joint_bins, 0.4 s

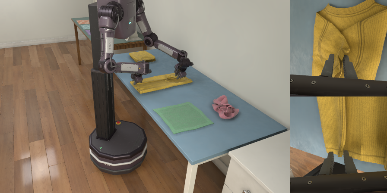R joints 2 23 -55 95 -70 -37 79, 140 37 817, -39 42 -82, 55 -60 -57, 22. L joints 22 5 -18 57 -48 -108 105, 442 229 826, -30 50 -81, 58 -58 -57, 20. Torso joints 871. Base. Camera 723 -1591 1686, -25 83 -50, 95 30 2

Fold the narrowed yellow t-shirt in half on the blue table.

130 129 129 133 123 125 135 78 128 126 131 132 128 127 127 83 128 128 128 128
